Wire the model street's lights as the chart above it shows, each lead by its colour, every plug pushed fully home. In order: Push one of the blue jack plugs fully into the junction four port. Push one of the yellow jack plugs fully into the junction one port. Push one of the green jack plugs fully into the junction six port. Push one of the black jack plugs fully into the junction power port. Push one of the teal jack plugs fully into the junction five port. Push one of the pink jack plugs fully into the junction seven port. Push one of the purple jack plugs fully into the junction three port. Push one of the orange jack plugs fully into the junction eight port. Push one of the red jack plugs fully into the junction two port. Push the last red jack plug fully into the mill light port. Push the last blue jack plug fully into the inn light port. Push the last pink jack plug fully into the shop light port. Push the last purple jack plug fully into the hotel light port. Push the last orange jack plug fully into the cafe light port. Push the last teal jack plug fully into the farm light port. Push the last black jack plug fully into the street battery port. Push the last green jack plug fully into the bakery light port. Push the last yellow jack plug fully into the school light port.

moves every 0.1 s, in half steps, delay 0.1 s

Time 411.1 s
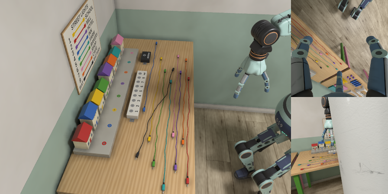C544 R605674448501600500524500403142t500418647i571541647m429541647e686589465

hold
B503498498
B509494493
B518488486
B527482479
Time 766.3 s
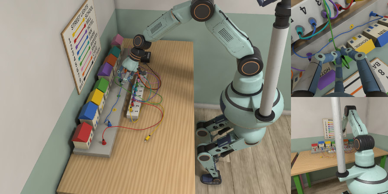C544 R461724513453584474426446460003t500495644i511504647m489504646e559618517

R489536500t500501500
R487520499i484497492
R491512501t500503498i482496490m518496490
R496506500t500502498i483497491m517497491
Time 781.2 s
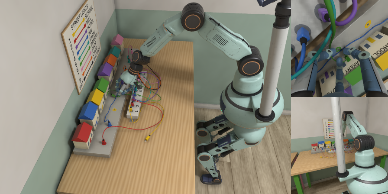C544 R458742514450585483419447474022t500481646i516509646m483510646e551627515

hold
hold
hold
R506484502t500497500i503502500m498501500
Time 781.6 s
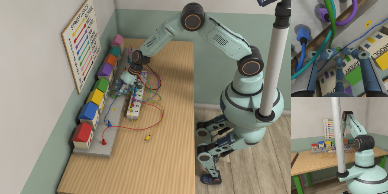C544 R458742514450585483419447474022t500481646i516509646m483510646e551627515

R514468503502500501500
R518458503506494500500m498501500
R516456502513486499500
R511466500523478496500t500499500
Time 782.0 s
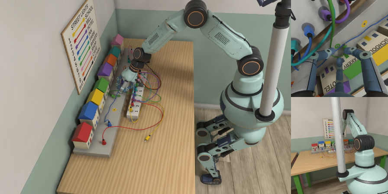C544 R460736514450585484420447471027t500479646i519511646m482511646e554623515

R508478497530472495500
R506482496532470496500
R506484496534468497500
R505486493534468497500
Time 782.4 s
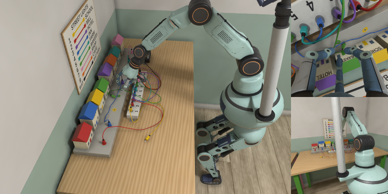C544 R462730514454589493427458446028t500478646i519511646m481511646e558618512

R505484493536468497500
R505484493536466495500
R503486493536466495500
R503490493536466495500
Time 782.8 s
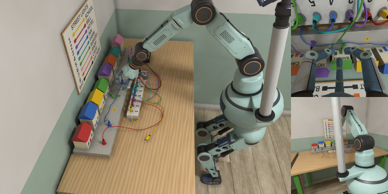C544 R464727513457590505444478420028t500478646i519511646m481511646e559616509

R504490491536466495500
R504488491534468497500
R504488491534468497500
R503490488536466495500
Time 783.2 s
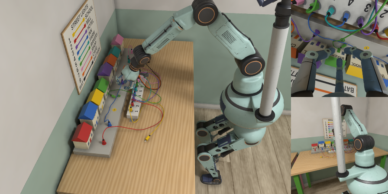C544 R464724512456588518466502406028t500478646i519511646m481511646e560615505

R503492488536466495500
R503494488536468497500
R502494486536468497500
R503494486536466495500
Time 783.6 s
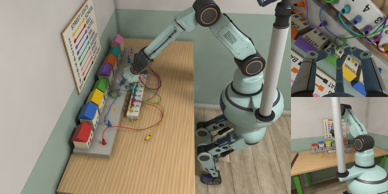C544 R465722510453583529492529405028t500478646i519511646m481511646e561614501

R502496486534466497500
R501496487534468497500
R502496486536466497500
R502498484536466497500
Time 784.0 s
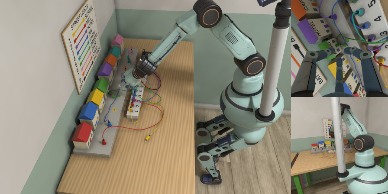C544 R465720507446575538517553417028t500478646i519511646m481511646e561614497

R502500484536468497500
R502504484536468497500
R502510484534466497500
R503516488535466495500
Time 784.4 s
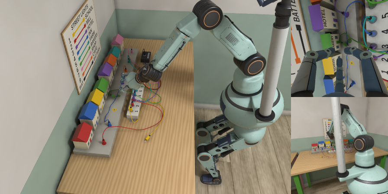C544 R465720503437566542537572441028t500478646i519511646m481511646e561615494

R503520493534470497500
R502530494522478498500
R499534497511488500500
R494530500504496500500
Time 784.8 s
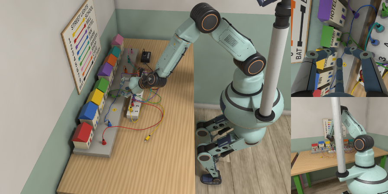C544 R465724501430558541549581469028t500478646i519511646m481511646e559618492

R489520500
R491512501
hold
R497502501
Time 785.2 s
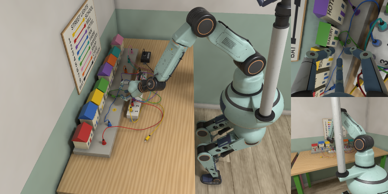C544 R464729501429557541550582471028t500478646i519511646m481511646e555622492

hold
R500500500
hold
hold
hold
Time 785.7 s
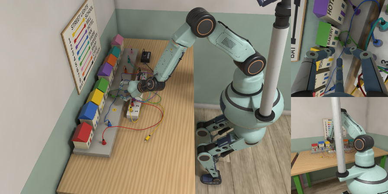C544 R463730501429557541550582471028t500478646i519511646m481511646e555622492

R480514511500504500500t500502499i497498499m503498499
R459526520500508500500t500511496i487492494m514492494
R452530523500510500500t500503499i496498498m505497498
R453528524500510500500t500511495i486492493m514492492
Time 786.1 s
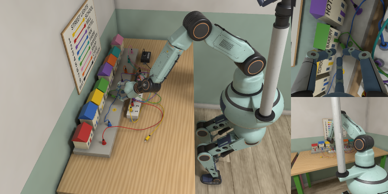C544 R458733504431558544549582469013t500484644i513507643m488507644e552626492

R456528523502510501500t500500501i500500501m500500501
R459528522502510501500t500507497i492495496m508495496
R472528516499506502500t500492504i509505505m490506505
R489524506i509505505m490506505
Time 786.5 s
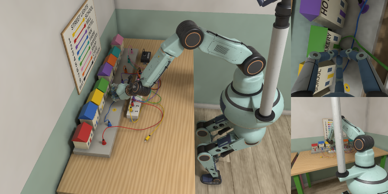C544 R448740510435557550546582466002t500489643i507504641m494503641e545637492

R497518501
R500514500
R500510500
hold
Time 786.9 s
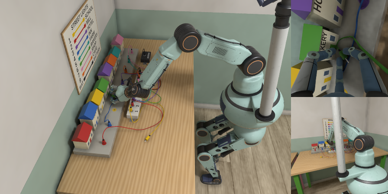C544 R448744510434557549546582466022t500480646i516509646m483509647e543641492

hold
R500504500i501502500
R500506500
R500506500
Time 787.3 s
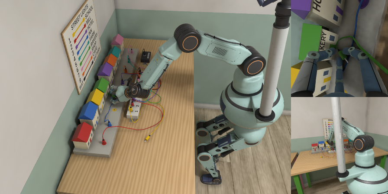C544 R448744510434557549546582466022t500480647i516508646m483509646e543641492

Ri501503501
Ri501504501
Rm499503501
Rt500505500i497501501m504500501
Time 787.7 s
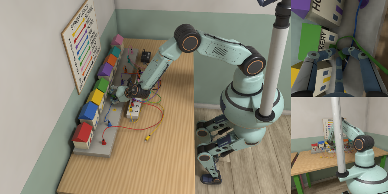C544 R448744510434557549546582466022t500480647i517508646m484508646e542641492

Ri497500501
R498502499t500505500i496500501m505499500
Rt500505500i495499500m506498500
Rt500505500i497500500
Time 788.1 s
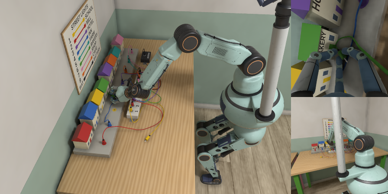C544 R448744510434557549546582466014t500486647i515506647m487507647e542641492

Rt500504498i493498497m506497497
Rt500512493i480491489m518491488
Rt500519488i471486480m527486480
Rt500520487i468485476m530486477
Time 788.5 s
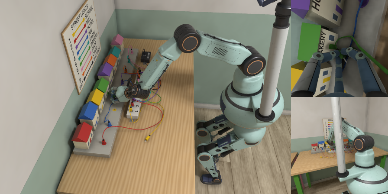C544 R448744510434557549546582466005t500493644i513504646m490503645e542641492

Rt500519488i468485475m530486476
Rt500517489i469485476m529487477
R500502500i469485477m529487478
Rt500516490i470486478m528488479
Rt500515490i471486479m527488480
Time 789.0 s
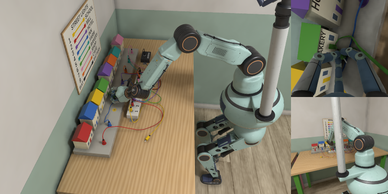C544 R448745510434557549546582466003t500495643i512504646m490502645e542641492

hold
R500502500t500514491i472487480m527489481
Rm526489481
R500496500
R500488500m526489482
R500474500
R500464500
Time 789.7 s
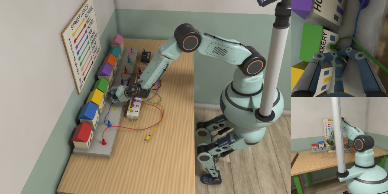C544 R448743510434557549546582466003t500495643i512504646m490502645e543641492

R500458500i473487481
R500458500
R500472500
R500486500
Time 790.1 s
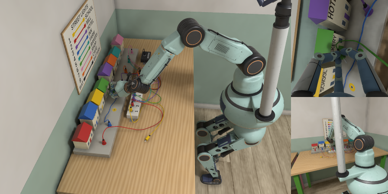C544 R448734510434557549545582466003t500495643i512505646m490502645e546635493

Rt500513492i474487482m525490483
hold
hold
R514488497
R530476495
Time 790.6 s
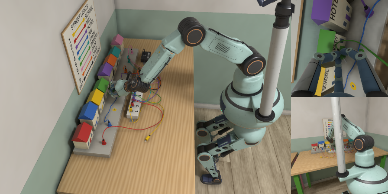C544 R448733510434557549546582466003t500495643i512505646m490502645e547633493

R553466487500506500500
R573462476500512500500
R589472463501520498500
R600484452501526498500m524490484
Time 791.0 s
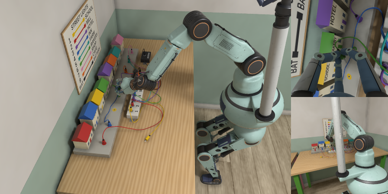C544 R459726507436557552544582464003t500495643i512505646m490502645e553624491

R603494443501530498500
R602502440501532498500
R603506439501534498500
R601508438498534499500
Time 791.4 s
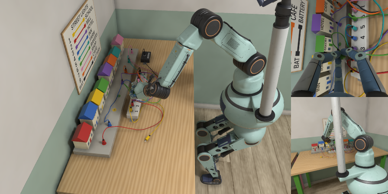C544 R481724495448557564536582456003t500495643i512505646m490501645e560619482

R600508440498534499500
R600510440501534498500t500512493i475487483m524491484
R599522439501534498500
R593536441499534497500
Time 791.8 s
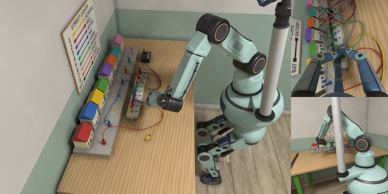C544 R504725482465557574524582448003t500495643i512505646m490501645e564620472

R589554446499532497500
R580566453501528498500
R569572459501522498500i476487484m523492486
R554568468499516497500
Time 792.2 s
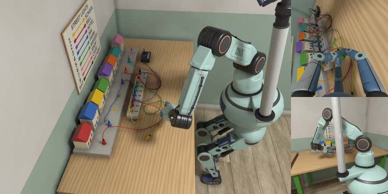C544 R524736471482557580512582444003t500495644i512505646m490501645e564628459

R540554477498510499500t500511493i477487484
R525536486m522492486
R512526492t500510494i478488485m522493487
R503522497m521493487
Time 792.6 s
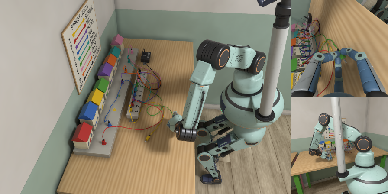C544 R533748466488557581508582444003t500494644i512505647m490501646e563637452

R500516500
R499512502i479489486m521493488
hold
Rm520494488
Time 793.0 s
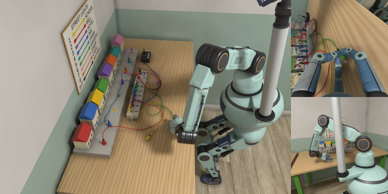C544 R534751465488557581508582443003t500494644i512505647m490501646e562639451

Rt500509495
hold
Rt500507496i485491491m515495492
Rt500503499i495497498m505498498
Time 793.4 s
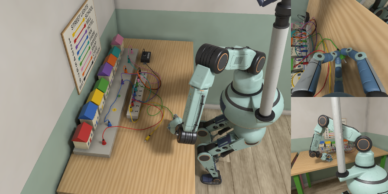C544 R534751465488557581508582443003t500494644i512505647m490501646e562639451

Rt500499500i501501500m499501500
Rt500497500i502502500m497502500
Rt500495499i504503499m496502499
Rt500487501i508506499m492507500
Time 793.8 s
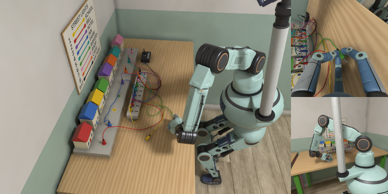C544 R534751465488557581508582443008t500492644i514505647m487503646e562639451

Rt500488502i508507499m493508500
Ri508508500m496506501
Ri506508501m498504501
Rt500498501i505508502m499504501
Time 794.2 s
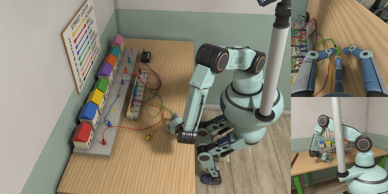C544 R533751465488557581508582443025t500479646i519509644m482508646e562639451

Ri504508503m498505501
R501498498
R501488498i504508504m498505502
R500472500i503508503m498504501
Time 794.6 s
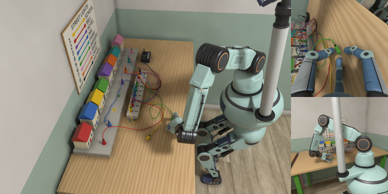C544 R534750465488557581508582443029t500478647i521511646m481511646e562639451

R500458500i501504502m500500501
R500448500i497496500m501498500
R500446500i496494499
R500464500m501499499
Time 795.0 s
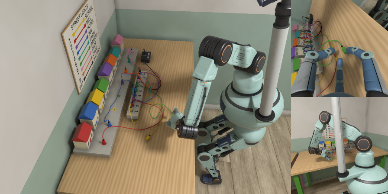C544 R533741465488558581508582443032t500478647i522515648m480512647e565632454

hold
Ri499499499
hold
R499498502
R501482503
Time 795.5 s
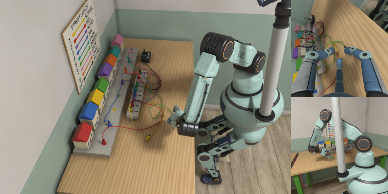C544 R533738465488557581508582443028t500478647i519511647m481511646e566629455

R500468504501504498500
R498466510497520497500
R493472517495538496500
R492480519494548493500
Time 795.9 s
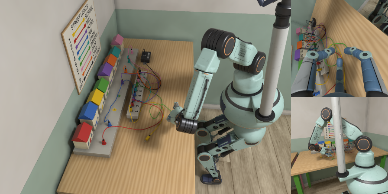C544 R534732466494558581505581442028t500478647i519511646m481511646e567626458

R494488519494550493500
R494490519495548496500
R493492521495550496500
R493494521495550496500
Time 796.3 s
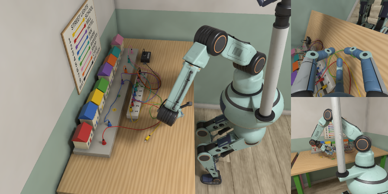C544 R533729470526561575486579440028t500478647i519511646m481511646e561628465

R494494519497548497500
R494494519497550497500
R496496520497550497500
R496498520497550497500
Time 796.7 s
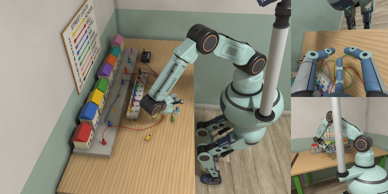C544 R533727474553562558466578447028t500478647i519511646m481511646e554631473

R496498520499550497500
R496498520499548497500
R496498520499550497500
R496498520498550499500
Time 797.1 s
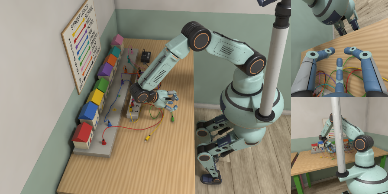C544 R533727477572561533450578462028t500478647i519511646m481511646e549633483

R498498521500550500500
R499498519501548498500
R499500519499548497500
R499500519499550497500
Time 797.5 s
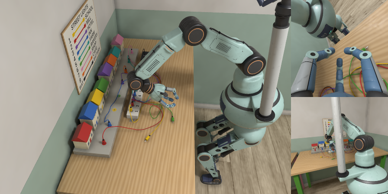C544 R532726481579561504440579483028t500478647i519511646m481511646e547632493

R500500522502550496500
R498500521501550498500
R501500520501550498500
R501502520502550496500
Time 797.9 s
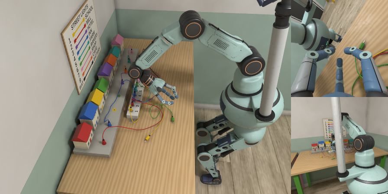C544 R532726484576559474440580507028t500478647i519511646m481511646e548630504

R501502520502550496500
R501504520503550497500
R501504518503550499500
R501506518501548498500
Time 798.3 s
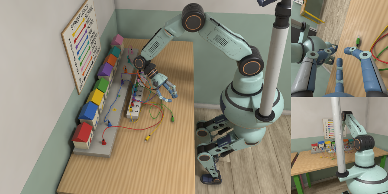C544 R532727488562558448450581530028t500478647i519511646m481511646e551626514

R503508519502550496500
R501510518502550496500
R502512516502548496500
R503514514502548496500
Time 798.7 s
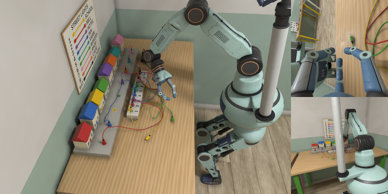C544 R531729491540558429467581547028t500478647i519511646m481511646e556622522

R504516512502548496500
R504520510500550496500
R503524508499548497500
R502530505501534498500
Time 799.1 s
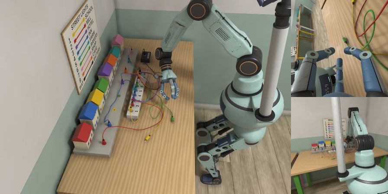C544 R531732493513557419489582556028t500478647i519511646m481511646e560619527

R502534501501518498500
R502528494
R506518490
R506510492
